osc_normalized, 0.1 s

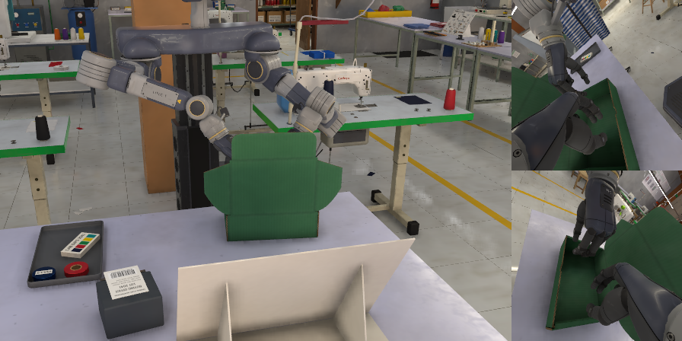R 515 -18 137, 0 0 -100, 66 75 0, 27, tips 15 26 124, 24 68 125, 7 68 125, -10 41 66, -21 39 60. L 504 115 138, 3 1 -100, -5 100 1, 25, tips 15 -26 125, 24 -67 125, 7 -67 125, -10 -40 66, -22 -39 59. Base. Camera 1894 -451 732, -88 31 -36, 33 94 0

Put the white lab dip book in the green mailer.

[0.000, 0.000, 0.000, 0.000, 0.000, 0.000, 0.45, 0.000, 0.000, 0.000, 0.000, 0.000, 0.000, 0.000, 0.000, 0.000, 0.000, 0.000, 0.000, 0.000, 0.000, 0.000, 0.000, 0.000, 0.000, 0.000, 0.000, 0.000, 0.47, 0.000, 0.000, 0.000, 0.000, 0.000, 0.000, 0.000, 0.000, 0.000, 0.000, 0.000, 0.000, 0.000, 0.000, 0.000, -0.003, -0.041, 0.015]
